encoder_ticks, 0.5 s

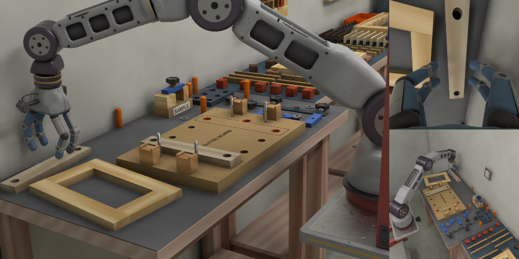R joints -28 51 56 -3 68 24, 973 341 34, 10 1 -100, 99 8 10, 59, tips 18 -37 146, 18 38 146, -18 38 146, -18 -38 146. Torso joints 324. Base. Camera -60 1215 531, 55 -77 -34, -82 -57 -5
1730,2623,2690,2019,2820,2322,59,18,-37,146,18,38,146,-18,38,146,-18,-38,146,324,0,0,2048

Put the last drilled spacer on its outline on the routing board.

1729,2657,2640,2020,2834,2329,59,18,-37,146,18,38,146,-18,38,146,-18,-38,146,324,0,0,2048
